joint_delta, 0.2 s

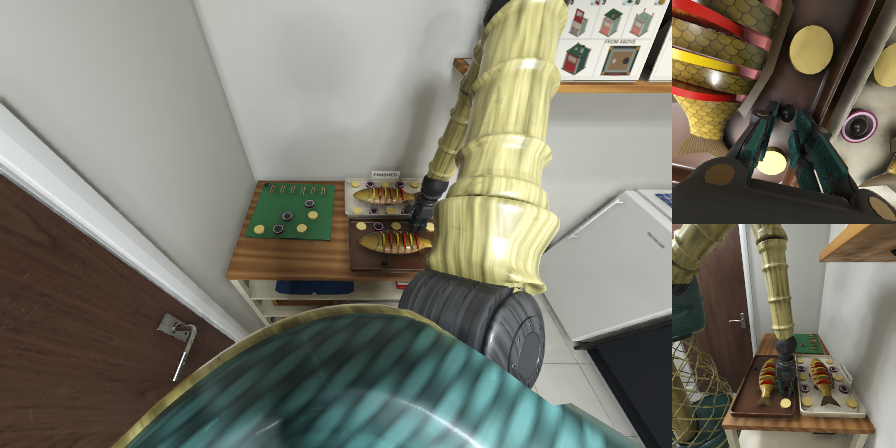R joints 140 48 -41 112 1 -8 -110, 362 -716 26, 1 0 -100, 76 -65 1, 25. Torso joints 826. Base. Head -40 51. Camera 109 -51 789, 49 -41 -77, -65 -76 0

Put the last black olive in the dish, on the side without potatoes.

R512490492506500494502500 B500500500
